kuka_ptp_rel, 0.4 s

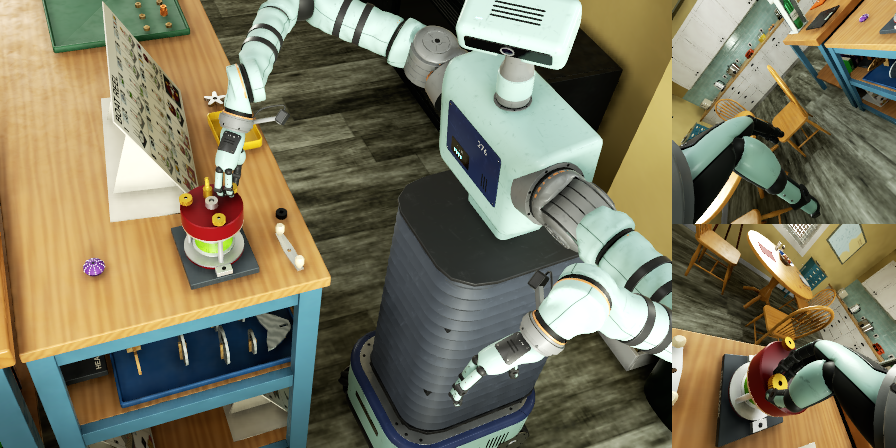R joints 94 71 -78 105 107 -57 27, 543 -151 157, -1 -1 -100, 70 71 -1, 17, tips 14 25 105, 20 54 105, 5 55 105. L joints -28 84 65 123 121 -98 52, 356 449 248, 0 0 -100, -100 0 0, 81, tips 13 10 103, 18 -89 104, 3 -90 105. Torso joints 215. Base. Camera 854 865 1188, -33 -60 -73, -91 40 8

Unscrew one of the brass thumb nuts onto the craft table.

R: PTP_REL {A1 -5.13, A2 -12.32, A3 10.67, A4 -24.97, A5 39.70, A6 -32.80, A7 -56.30}
R: GRIP(1.5)
R: SET_thumb({thumb_x 0.0, thumb_y 5.1, thumb_z -2.7})
R: SET_index({index_x -0.8, index_y -3.4, index_z -1.4})
R: SET_middle({middle_x 0.4, middle_y -2.8, middle_z -1.5})
L: PTP_REL {A1 0.01, A2 -0.04, A3 -0.02, A4 -0.04, A5 -0.01, A6 0.01, A7 -0.07}
